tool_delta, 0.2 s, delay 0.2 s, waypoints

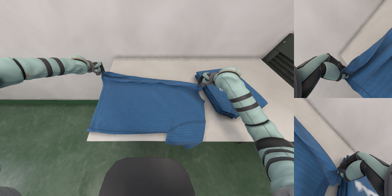R 332 448 422, 1 99 13, 7 -13 99, 0, tips 15 38 102, 19 47 105, 7 44 104. L -302 449 529, 3 98 20, -13 20 -97, 0, tips 13 -35 105, 19 -44 106, 3 -38 105. Base. Head 0 45. Camera 518, 0 82 58, 100 0 0

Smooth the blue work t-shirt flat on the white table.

R500485515496500500500t504532477i497474485m497489493 L502506507501500500500t507458470i496531481m502515490 B500500500 E500499
